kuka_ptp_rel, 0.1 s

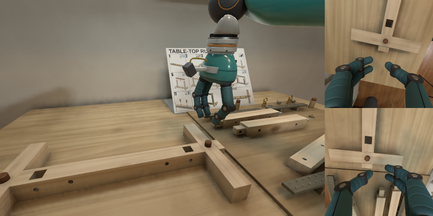R joints 73 57 -55 99 79 -93 45, 491 -208 105, 4 0 -100, 98 18 4, 26, tips 0 -22 145, 12 21 146, -12 21 146. L joints 70 74 -58 112 85 -84 63, 448 272 117, 7 -3 -100, -98 -17 -6, 26, tips 0 22 145, 12 -21 146, -12 -21 146. Torso joints 471. Base. Head -13 22. Camera 198 -19 259, 90 -20 -38, -22 -98 0

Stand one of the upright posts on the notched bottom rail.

R: PTP_REL {A1 0.01, A2 0.00, A3 0.00, A4 0.07, A5 -0.01, A6 -0.02, A7 0.07}
L: PTP_REL {A1 -0.03, A2 0.07, A3 0.02, A4 0.06, A5 0.01, A6 0.03, A7 0.00}
L: GRIP(26.6)
SET_base({forward 0.9, left -10.5, turn_left -0.92})
